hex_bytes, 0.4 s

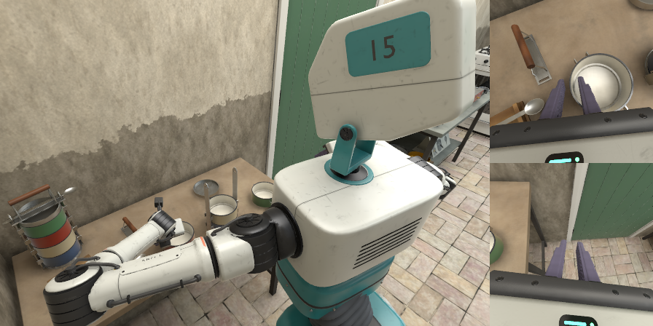R 352 677 1043, -30 75 59, 89 0 45, 22. L -276 791 655, -24 84 49, 90 0 44, 29. Base. Camera 831, 1 57 82, 100 -2 0

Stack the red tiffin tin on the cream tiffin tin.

800800800800800800D46800800800800800800FFF800800800
